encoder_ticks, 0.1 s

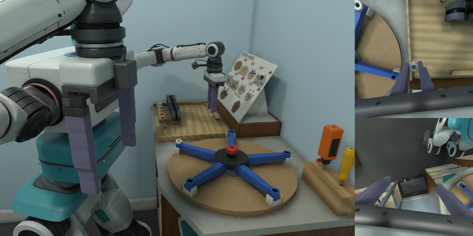R joints 149 70 -108 116 -54 115 -129, 300 -330 1122, 0 0 -100, 0 100 0, 128. L joints 73 82 -63 105 90 -101 49, 392 452 928, 0 0 -100, -45 89 0, 23. Torso joints 317. Base. Camera 481 -667 1350, -20 90 -39, 98 22 0
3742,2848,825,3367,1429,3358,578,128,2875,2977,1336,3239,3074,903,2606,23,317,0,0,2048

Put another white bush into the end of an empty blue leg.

3742,2847,825,3365,1430,3359,577,128,2912,2847,1296,3147,3026,898,2590,0,316,0,0,2048
